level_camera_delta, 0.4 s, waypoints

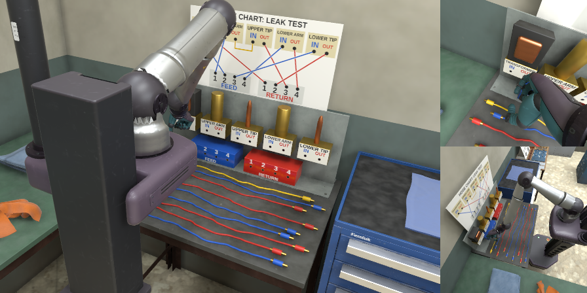R -152 655 1345, -35 92 16, 43 0 90, 14, tips 17 26 107, 17 67 108, 6 43 74, -10 40 66, -22 39 60. Base. Camera 802, 2 47 88, 100 -5 0

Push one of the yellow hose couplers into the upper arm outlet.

R452620543504502506499t500500500i500500500m500500500r500500500l501500500 B500500500
